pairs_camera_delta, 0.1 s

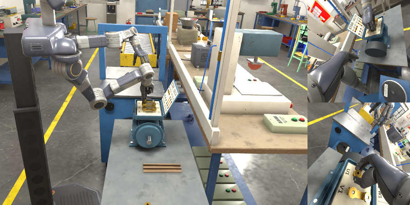R -60 -23 1555, -6 91 42, 5 -41 91, 19, tips 15 30 124, 23 63 125, 6 64 125, -10 40 63, -21 40 57. L -101 -252 1810, -5 90 42, -67 -35 66, 96, tips 15 12 123, 21 -106 124, 4 -106 125, -13 -107 122, -28 -104 102. Base. Camera 1631, 5 -91 -42

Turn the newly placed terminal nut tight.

R: position x=+0 y=+0 z=+0 rotation rx=-1.9 ry=+24.5 rz=+11.2 grip=-15 thumb thumb_x=+1 thumb_y=+15 thumb_z=-4 index index_x=-1 index_y=-7 index_z=-1 middle middle_x=+0 middle_y=-9 middle_z=-3 ring ring_x=+0 ring_y=+0 ring_z=-2 little little_x=+1 little_y=+1 little_z=-2 | L: position x=+0 y=+0 z=+0 | base forward=+0 left=+0 turn_left=+0.0
